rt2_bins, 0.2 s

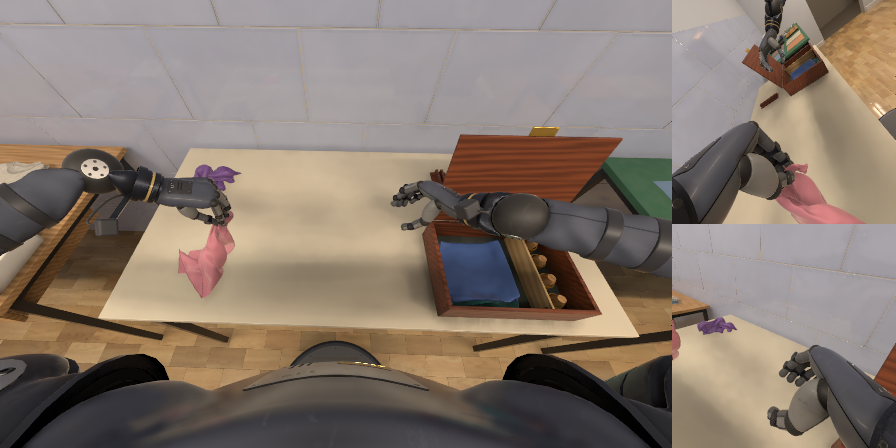R 436 -152 259, 4 53 -84, 96 22 18, 45, tips 15 17 124, 21 77 125, 4 77 125, -13 78 122, -28 79 109. L 426 270 244, 6 -12 -99, -22 97 -13, 0, tips 13 -35 124, 19 -50 125, 2 -48 125, -12 -47 122, -28 -49 109. Base. Head 0 57. Camera 120 0 707, 54 0 -84, 0 -100 0

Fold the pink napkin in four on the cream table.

0 131 134 123 142 131 116 136 128 128 128 128 128 128 128 128 128 128 128 128 128 128 128 137 119 150 124 126 137 255 128 128 128 128 128 128 128 128 128 128 128 128 128 128 128 128 128 128 128 128
